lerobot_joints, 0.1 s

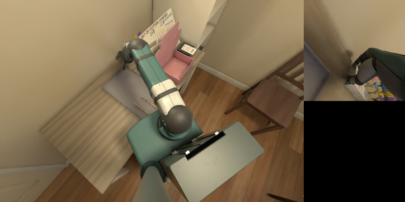R joints 3 77 67 -20 -31, 803 -41 24, 34 -33 -88, 90 37 21, 22, tips 15 21 124, 15 72 125, 6 44 74. Torso joints 716. Base. Head -30 66. Camera -8 144 864, 36 -20 -91, -49 -87 0
{"j1.pos": 2.8, "j2.pos": 77.3, "j3.pos": 67.5, "j4.pos": -19.9, "j5.pos": -31.4, "grip.pos": 23, "thumb_x.pos": 14.7, "thumb_y.pos": 21.0, "thumb_z.pos": 124.4, "index_x.pos": 14.8, "index_y.pos": 71.8, "index_z.pos": 125.3, "middle_x.pos": 6.3, "middle_y.pos": 43.6, "middle_z.pos": 74.0, "t1.pos": 715.9, "forward.pos": 0.0, "left.pos": 0.0, "turn_left.pos": 0.0, "pan.pos": -29.5, "tilt.pos": 65.8}

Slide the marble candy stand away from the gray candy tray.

{"j1.pos": 4.5, "j2.pos": 79.2, "j3.pos": 64.3, "j4.pos": -20.4, "j5.pos": -34.0, "grip.pos": 21, "thumb_x.pos": 7.5, "thumb_y.pos": 21.7, "thumb_z.pos": 123.8, "index_x.pos": 14.5, "index_y.pos": 71.6, "index_z.pos": 125.3, "middle_x.pos": 6.2, "middle_y.pos": 43.3, "middle_z.pos": 74.9, "t1.pos": 716.0, "forward.pos": 0.0, "left.pos": 0.0, "turn_left.pos": 0.0, "pan.pos": -29.5, "tilt.pos": 65.8}
